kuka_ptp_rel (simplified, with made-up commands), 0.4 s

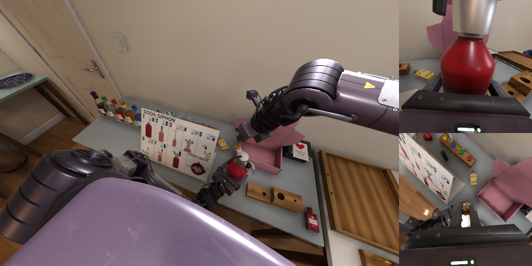R joints 110 21 -99 107 -66 7 -56, 457 44 323, 19 27 -94, 82 -57 0, 16. L joints 23 30 -101 97 71 -20 -150, 435 9 107, 94 -30 -17, -30 -95 0, 93. Torso joints 842. Base. Camera 121 38 726, 53 31 -79, 49 -87 0

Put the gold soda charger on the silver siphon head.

R: PTP_REL {A1 -1.02, A2 -0.35, A3 -0.35, A4 0.57, A5 0.02, A6 -2.65, A7 3.84}
R: GRIP(9.5)
L: GRIP(83.3)
